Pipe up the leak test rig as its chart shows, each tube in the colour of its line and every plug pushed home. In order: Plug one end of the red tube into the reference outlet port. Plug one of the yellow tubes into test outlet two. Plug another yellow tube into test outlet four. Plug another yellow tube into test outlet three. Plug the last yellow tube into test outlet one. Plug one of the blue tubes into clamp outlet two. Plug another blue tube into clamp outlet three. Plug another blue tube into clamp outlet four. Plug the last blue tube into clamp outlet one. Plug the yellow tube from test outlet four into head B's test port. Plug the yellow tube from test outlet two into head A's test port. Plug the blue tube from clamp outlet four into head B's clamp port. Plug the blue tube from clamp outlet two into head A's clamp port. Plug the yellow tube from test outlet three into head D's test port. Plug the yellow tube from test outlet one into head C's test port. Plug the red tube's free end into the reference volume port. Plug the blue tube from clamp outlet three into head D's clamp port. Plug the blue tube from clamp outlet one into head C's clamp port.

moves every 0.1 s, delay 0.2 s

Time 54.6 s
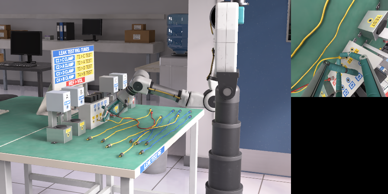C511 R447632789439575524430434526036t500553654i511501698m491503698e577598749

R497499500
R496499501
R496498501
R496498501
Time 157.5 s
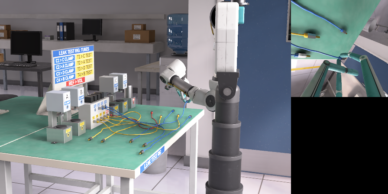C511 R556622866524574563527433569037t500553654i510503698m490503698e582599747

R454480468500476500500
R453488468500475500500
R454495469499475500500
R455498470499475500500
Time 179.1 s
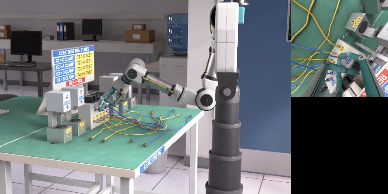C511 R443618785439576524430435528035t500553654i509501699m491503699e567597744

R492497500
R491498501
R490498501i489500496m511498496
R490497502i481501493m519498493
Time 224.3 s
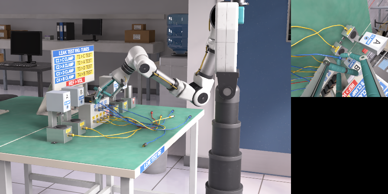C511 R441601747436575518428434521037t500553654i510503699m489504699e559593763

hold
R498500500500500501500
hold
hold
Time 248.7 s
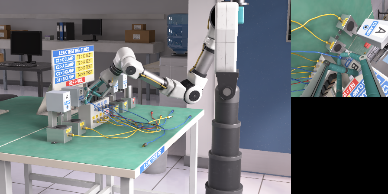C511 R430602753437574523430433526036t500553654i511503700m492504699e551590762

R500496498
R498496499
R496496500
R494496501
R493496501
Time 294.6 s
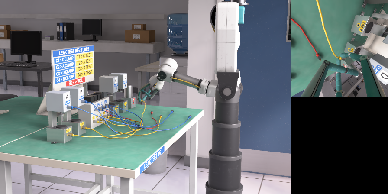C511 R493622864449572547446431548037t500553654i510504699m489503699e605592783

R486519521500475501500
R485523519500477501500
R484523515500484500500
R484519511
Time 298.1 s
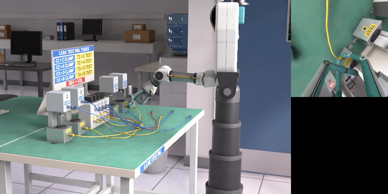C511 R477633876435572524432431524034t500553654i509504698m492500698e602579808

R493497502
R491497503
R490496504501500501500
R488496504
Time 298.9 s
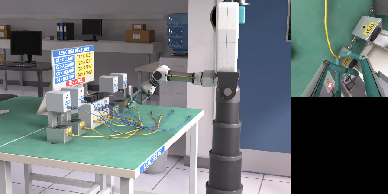C511 R475633877435572524432431524035t500553654i510500697m493496696e599579809

Ri483506499m516506498
R493498501i483506499m518505498
Ri482506498
Ri480505497m520504496
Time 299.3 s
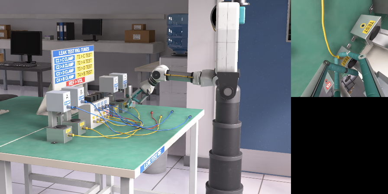C511 R473633877435572524432431524037t500553654i510496697m492493696e598578810

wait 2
R497500500
R500501498
R503502497
R505503496
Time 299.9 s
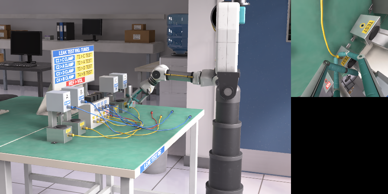C511 R473632877435572524432431524038t500553654i510495698m491491698e598578810

R504502497
hold
hold
R500501498
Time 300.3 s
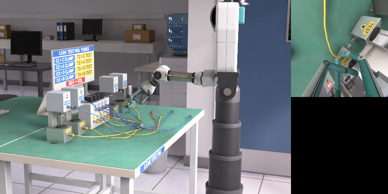C511 R475633877435572524432430524036t500553654i509500700m491496700e600579809

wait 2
Ri510505500m491505500
Ri508504499m493504498
Ri508504498m493504498
Ri506504500m492506500
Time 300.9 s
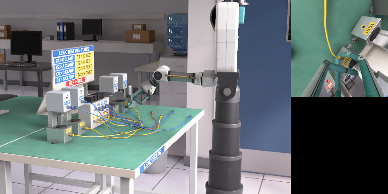C511 R475633877434571524433430524036t500553654i510501700m490498700e600579809

Ri502504501m497507501
Ri500504501m500506501
Ri498502500m502504500
hold
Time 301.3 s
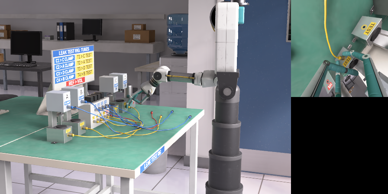C511 R475634877434572524433430524050t500553654i519507700m480505699e600579809

hold
R509490495m500501500
R518482490500501500500
R527478482500506500500
R532479475500512500500
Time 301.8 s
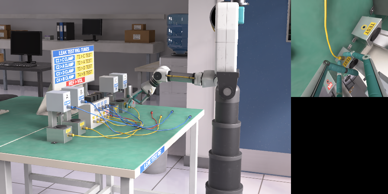C511 R475633876435572524433430524049t500553654i518510700m482509699e601579809

R531484471500518500500
R528488471500522499500
R525492473500524499500
R523495474500524499500
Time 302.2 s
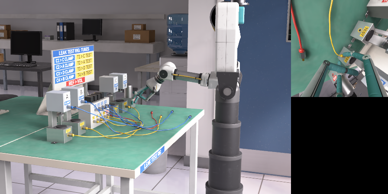C511 R485627870438572531435430531049t500553654i518510700m483510699e609582801

R521496475500524500500
R520496476500524500500
R519496477500525500500
R519497477500525499500
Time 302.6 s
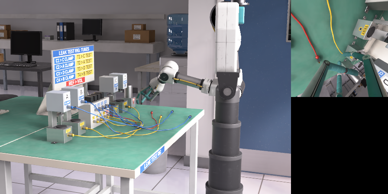C511 R493625863448573546445431548049t500553654i518510700m483510699e608591784

R518497477500525499500
R518498477500524499500
R518497477500524500500
R518497477499525500500
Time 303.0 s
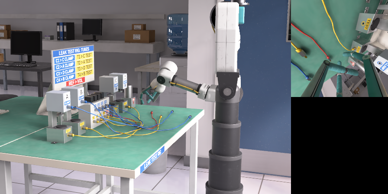C511 R500625856463573558460432561049t500553654i518510700m483510699e601597768

R519497477499525500500
R519497477499525500500
R520499476500524499500
R520500476500524499500
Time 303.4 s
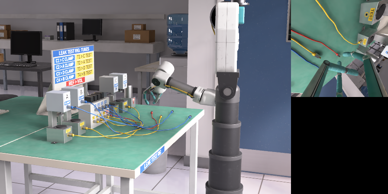C511 R507624850480574565479432571049t500553654i518510700m483510699e593599755

R520505476500524499500e482499475
R519511478500523500500
R514518484500517500500
R508521490500510500500
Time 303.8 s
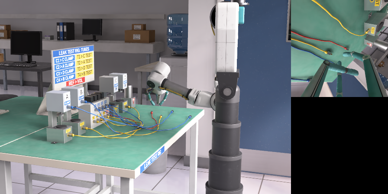C511 R515625842498574567498433574049t500553654i518510700m483510699e586599744

R504516495
hold
hold
hold
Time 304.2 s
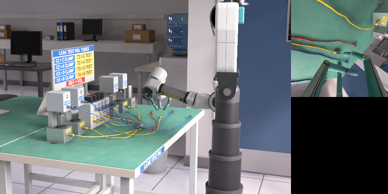C511 R519631838509574567510433574049t500553654i518510700m483510699e585598740

hold
R501510500
R501520500499501500500
R501525500
R501521500
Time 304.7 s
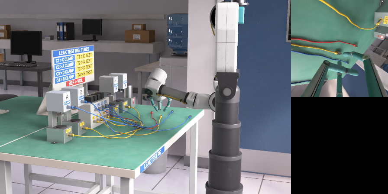C511 R519632838509574567510433574049t500553654i518510700m483510699e585598740

R501513499
hold
hold
hold
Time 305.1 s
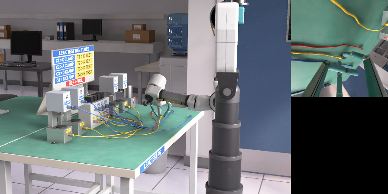C511 R519640839510575566510434574049t500553654i518510700m483510699e585598740

R500499499
hold
Ri491495498m508495499
hold
Ri491495498m508495498
Ri491495498m509495498
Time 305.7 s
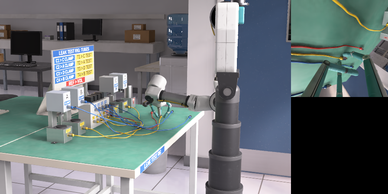C511 R519641838509575566510434574047t500553654i516509699m484509699e586598739

Ri491495497m509495497
hold
Ri493496498
Ri493497498m508497498
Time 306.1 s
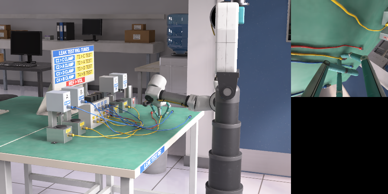C511 R519640839509575566510433574038t500553654i510505698m489506699e585598739

hold
Rm507497498
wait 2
R501500499
R501498499
R501496499
R501493499
R500488499
R500483499
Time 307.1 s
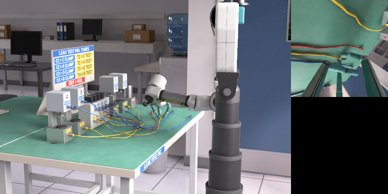C511 R519640839509575566510434574038t500553654i510504698m489505699e585598740

R501478499e498500504
R501476499
R501481499
hold
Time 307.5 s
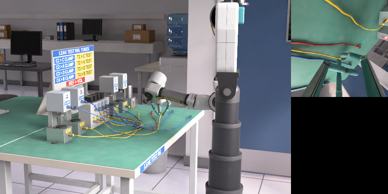C511 R519636838509575566510434574037t500553654i510503698m489504699e585598740

hold
hold
hold
R495488500500494500500
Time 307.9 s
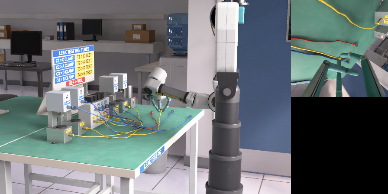C511 R519631838509575566510434574037t500553654i510503698m489504699e584598740

R488478500500488500500
R482473501500482500500
R478476501500479500500
R475482501500477500500
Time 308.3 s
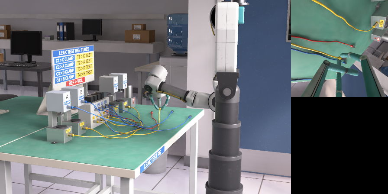C511 R517627839504575566505434575037t500553654i510503698m489504699e584598741

R474487502500476500500
R474491502500476500500e515501524
R475493502500475500500e517501527
R475495503500475501500e517500529
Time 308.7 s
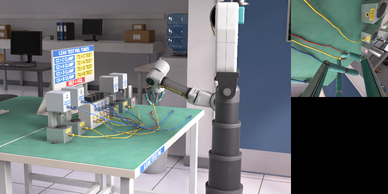C511 R507622840488575565485434574037t500553654i510503698m489504699e587599746

R476497503500475501500e516499529
R475498503500476501500e515498531
R475498503500476500500
R475499503500476500500
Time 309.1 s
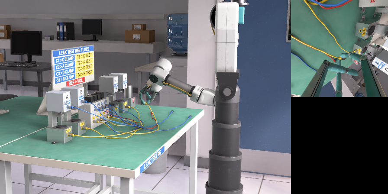C511 R498621840470575559465434567037t500553654i510503698m489504699e592599754

R475500503500475500500
R475501504500475500500
R474503504499475500500
R474507504499475500500
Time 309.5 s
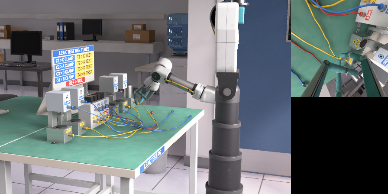C511 R488621841455575549448434554037t500553654i510503698m489504699e596598765

R474512504499476500500
R476519505500476500500
R477524506500478501500
R479524507500484501500
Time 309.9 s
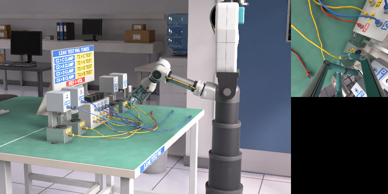C511 R478625842444576534435435539037t500553654i510503698m489504699e598595778

R481519507
R487511504
hold
R498501499
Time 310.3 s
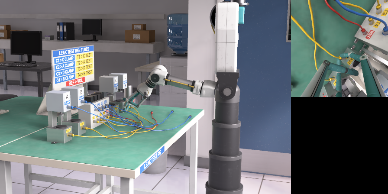C511 R471632844439575524430434527037t500553654i510503698m489503699e598592787

hold
hold
hold
R498498500
R495498501
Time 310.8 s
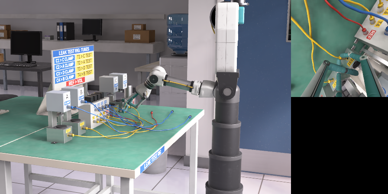C511 R470633844439575524430434527037t500553654i510503698m489503699e596592788

R493498501
R494498501
R495498501
R496498501
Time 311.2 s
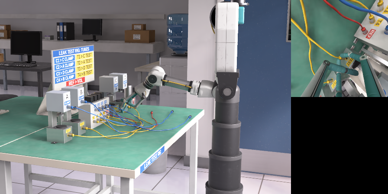C511 R468633845439575524430434527037t500553654i510503698m489503699e595592788

R496498501
R496497500
R496497500
R496497500
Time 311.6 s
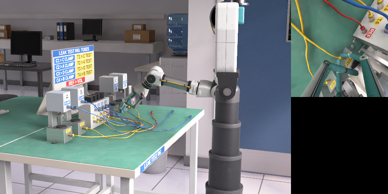C511 R466633845439575524430434527037t500553654i510503698m489503699e593591789

hold
hold
R499498500
hold
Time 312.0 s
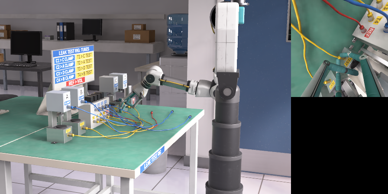C511 R465633845439575524430434527036t500553654i510501698m489501698e592591789

hold
Ri484499497m517500496
Ri482503496m520503496
Ri480504495m521504495
Ri477502493m523503493
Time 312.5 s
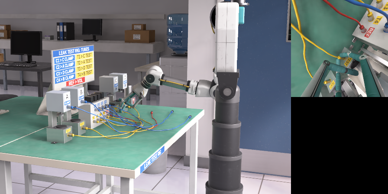C511 R465633845439575524430434527036t500553654i510500698m490501698e592591789

Ri477502492
Ri477502492m523502492
hold
hold
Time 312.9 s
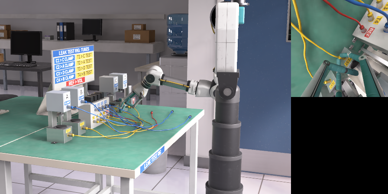C511 R465633846439575524430434527035t500553654i509502699m491502699e592591789

hold
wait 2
R497497500
R494497501
R492496502
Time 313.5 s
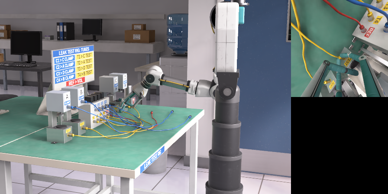C511 R465633846439575524430434527035t500553654i509502699m491502699e592591789

R490496503
R489496503
R489496503
R489497503
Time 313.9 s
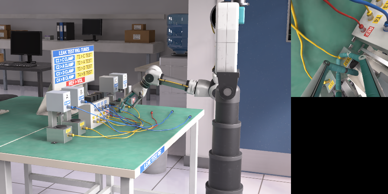C511 R464633846439576524429435527035t500553654i509500698m491500698e590591790

R489497503i485505497m515504497
Ri480504496m520504496
hold
R493498501i480504496m520504496
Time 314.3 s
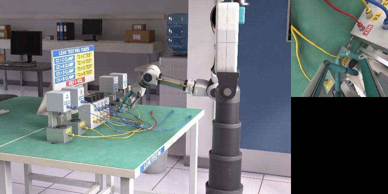C511 R462632847439576524429435527035t500553654i509497697m491497697e588591791

Ri479504494m521503494
Ri478503493m523503493
hold
R496500500
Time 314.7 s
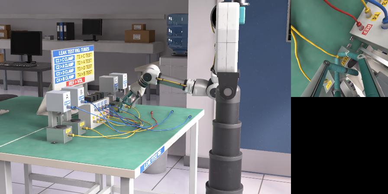C511 R462632847439576524429435527037t500553654i509493697m491494697e587590791

R500501498
R503502497
R506502496
R506502496
